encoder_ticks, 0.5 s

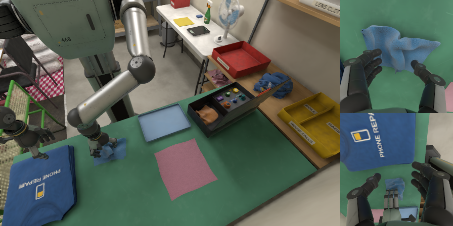R joints 92 61 -110 124 -75 -9 -29, 404 -295 178, 0 0 -100, -100 0 0, 70, tips 0 -45 145, 23 42 147, 0 43 147, -23 43 147. L joints 75 -3 -108 78 -69 -11 84, 438 -76 56, -1 -1 -100, -5 100 -1, 67, tips 0 43 145, 23 -41 147, 0 -41 147, -23 -41 147. Torso joints 834. Base. Camera 863 120 820, -55 21 -81, 36 93 0
3100,2747,802,3461,1197,1945,1722,70,0,-45,145,23,42,147,0,43,147,-23,43,147,2898,2017,814,2939,1263,1921,3005,67,0,43,145,23,-41,147,0,-41,147,-23,-41,147,834,0,0,2048

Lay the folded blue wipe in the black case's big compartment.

3101,2747,803,3462,1196,1946,1723,70,0,-45,145,23,42,147,0,43,146,-23,43,147,2893,2008,794,2921,1285,1926,2999,66,0,43,145,23,-42,147,0,-42,146,-23,-41,146,833,0,0,2048
